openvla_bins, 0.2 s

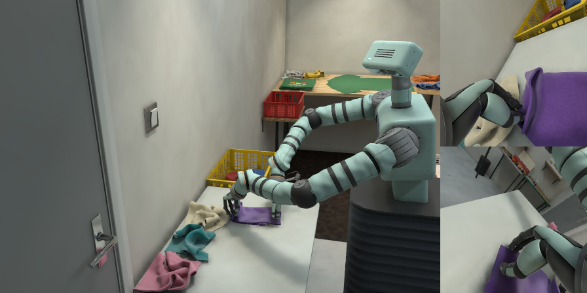R 226 266 1662, 3 94 34, -30 33 -90, 30, tips 12 18 104, 18 60 105, 3 60 105. L 48 268 1691, 6 94 34, 72 20 -67, 1, tips 14 -25 105, 18 -39 105, 3 -37 105. Base. Camera 997, -3 -93 -36

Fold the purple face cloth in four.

127 135 131 127 111 122 94 128 128 128 128 128 128 128 128 128 128 128 128 128 128 128 0 128 128 128 128 128 128 128 128 128 128 128 128
